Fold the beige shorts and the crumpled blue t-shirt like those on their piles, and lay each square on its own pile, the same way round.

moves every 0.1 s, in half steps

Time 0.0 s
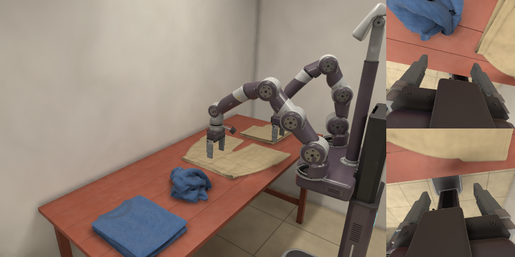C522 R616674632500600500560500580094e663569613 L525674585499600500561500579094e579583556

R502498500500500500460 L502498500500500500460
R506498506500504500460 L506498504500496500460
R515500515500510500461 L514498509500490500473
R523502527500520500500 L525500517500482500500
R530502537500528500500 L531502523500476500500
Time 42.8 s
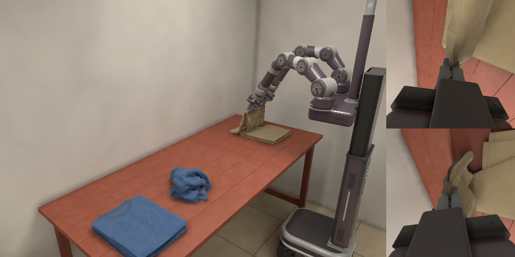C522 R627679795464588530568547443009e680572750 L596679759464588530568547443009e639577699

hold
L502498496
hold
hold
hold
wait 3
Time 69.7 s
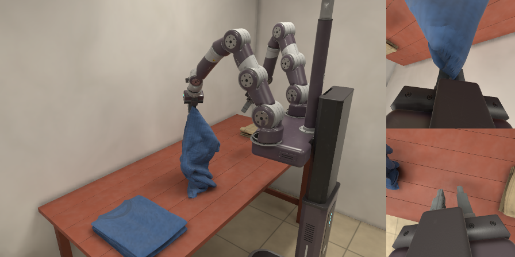C522 R573646672453586518531497595028e613532638 L495625619486586549402495481009e543534556

R508472508512484509500e522492489 L518410507522496503500
R508472508514484509500e521492487 L518410505522498503500
R506472508516486509500e519494487 L518408505522498503500
R506472508516486509500e520494489 L518408507522496503500
R508470508514484509500e554556396 L518410507522496503500e523490483
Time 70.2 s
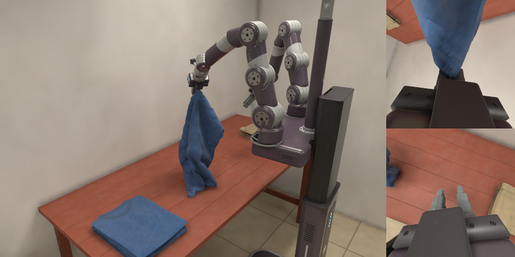C522 R575638674443579521518486597028e619530634 L500600621482574565403496477009e557526545

R508472508514484509500e550554400 L518408507522498505500
R514480503518482509500e543556416 L518408503522498505500
R518482501520480511500e532542445 L520408503524496505500
R512476501518484511500e515510481 L518408505524496505500
R504472506516486509500e506494498 L516408509522498505500
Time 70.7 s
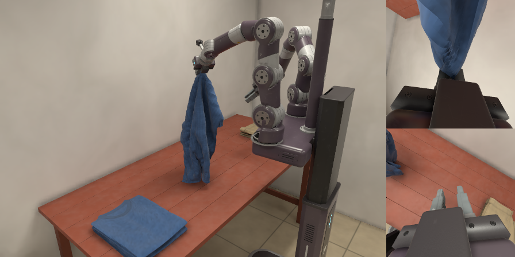C522 R577630676432569524505472596028e627536621 L505575623477557579404497474009e568523535

R502472508514484509500e504490506 L514408511522498505500e517498485
R502472506514484509500e504490508 L516408509522496503500e531502475
R504472502516486509500e504492504 L518408507522496505500
R504470500516486509500e504494504 L518410505522498505500
R502474500512488507500e504500500 L514424503518498503500
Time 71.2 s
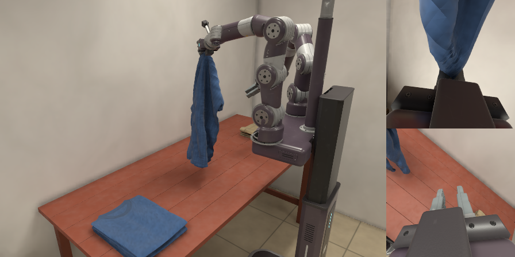C522 R578622677423560523494458591028e628533622 L510550625473538588404499471009e576522529

R500482500508492506500e504504496 L510448502514498503500
R500490500504494504500e502504496 L504472502
hold
hold
R500500498
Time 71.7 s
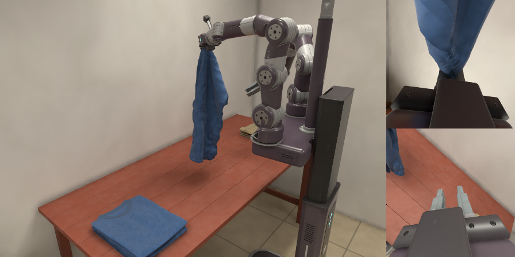C522 R578620678421558522492456589028e629534621 L510545626472534590405499470009e578523527

hold
hold
R500498498
R498498498
hold
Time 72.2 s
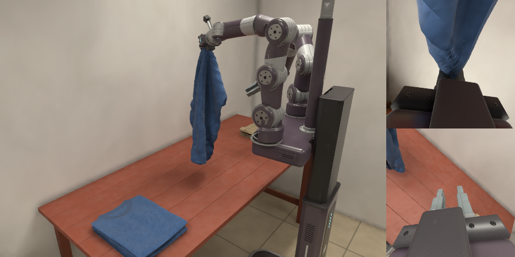C522 R578620677421557522492456589028e629534621 L511546626472534590405499470009e578523527

hold
hold
hold
hold
hold
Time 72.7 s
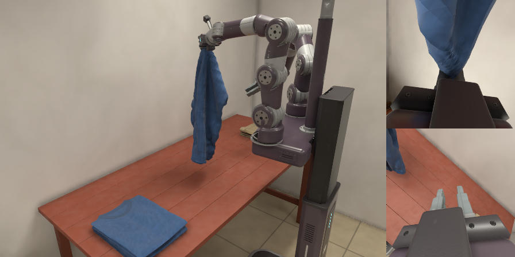C522 R578620678421557522492456589028e629534621 L511546626472534590405499470009e578523527

hold
hold
hold
hold
hold
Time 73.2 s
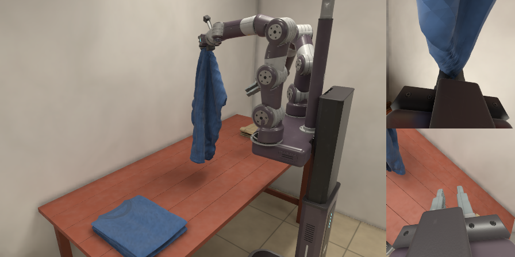C522 R578620678421557522492456589028e629534621 L510546626472534590405499470009e578523527

hold
hold
hold
hold
hold
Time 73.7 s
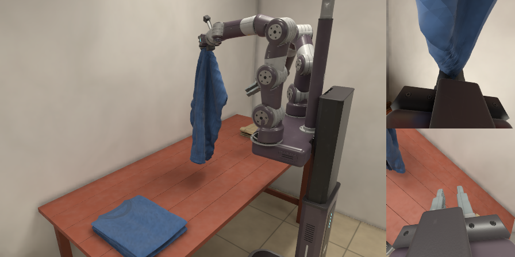C522 R578620678421557522492456589028e629534621 L510546626472534590405499470009e578523527

hold
hold
hold
hold
hold
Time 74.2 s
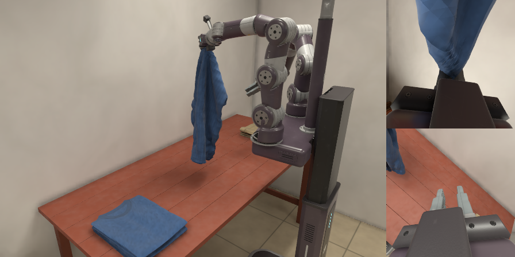C522 R578620678421557522492456589028e629534621 L511546626472534590405499470009e578523527

hold
hold
hold
hold
hold
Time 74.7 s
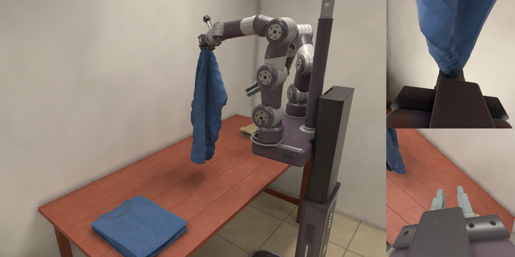C522 R578620678421557522492456589028e629534621 L510546626472534590405499470009e578523527

hold
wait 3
R502500508502504500500
R505502530508510496500
R512506558513518487500e495498514
R521512583517528481500e491492528 Le500496500
